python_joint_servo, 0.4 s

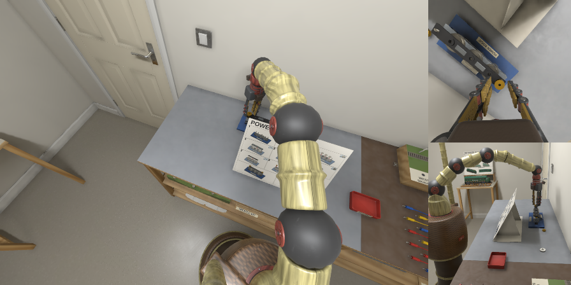R joints -42 50 15 50 0 64 158, 619 524 118, 0 -1 -100, -89 45 0, 41. Torso joints 252. Base. Camera 28 244 885, 36 33 -87, 68 -73 0
arm.servo_j([-0.727, 0.869, 0.270, 0.880, -0.002, 1.124, 2.765])
arm.gripper.move(0.041)
torso.move(0.252)
base.move(0.000, 0.000, 0.000)

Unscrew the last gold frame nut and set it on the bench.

arm.servo_j([-0.727, 0.869, 0.274, 0.882, -0.002, 1.116, 2.765])
arm.gripper.move(0.017)
